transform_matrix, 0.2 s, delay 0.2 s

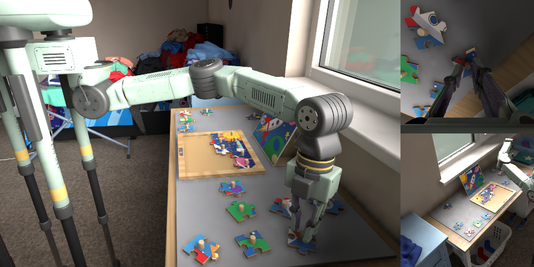R 718 -431 50, 0 0 -100, 62 -79 0, 20. Base. Camera 472 -826 452, 9 91 -41, 99 -11 -3
matrix: 0.788 0.615 -0.003 0.718 0.615 -0.788 0.001 -0.431 -0.001 -0.003 -1.000 0.050; gripper: 0.020
base: 0.000 0.000 0.000

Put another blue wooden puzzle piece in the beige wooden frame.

matrix: 0.789 0.615 0.000 0.721 0.615 -0.789 -0.001 -0.430 -0.001 0.000 -1.000 0.037; gripper: 0.007
